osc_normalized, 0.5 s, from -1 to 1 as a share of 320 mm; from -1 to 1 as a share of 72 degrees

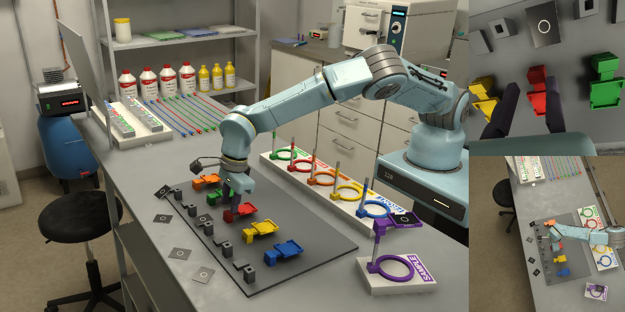R 726 -93 60, 23 0 -97, 0 -100 0, 36. Base. Camera 1141 680 612, -45 -78 -44, -87 50 -1

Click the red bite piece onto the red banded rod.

[0.003, 0.004, -0.030, 0.000, 0.000, 0.000, 0.00, 0.000, 0.000, 0.000]
